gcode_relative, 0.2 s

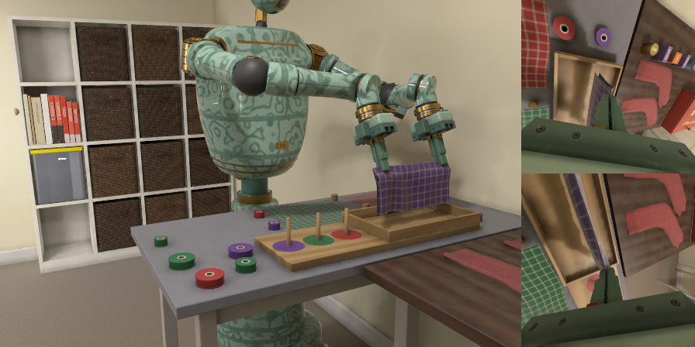R 572 -56 958, 39 -11 -92, 88 -24 40, 2. L 618 141 954, 38 -10 -92, 89 -23 39, 2. Base. Camera 1175 -952 1155, -75 63 -20, 64 76 -2

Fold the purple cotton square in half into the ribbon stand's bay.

T1 G91 G1 X18.4 Y-4.5 Z-5.3 A-0.8 B-2.2 C0.5 S0.0
T2 G91 G1 X18.8 Y-4.6 Z-6.1 A-0.5 B-1.8 C-0.1 S0.0
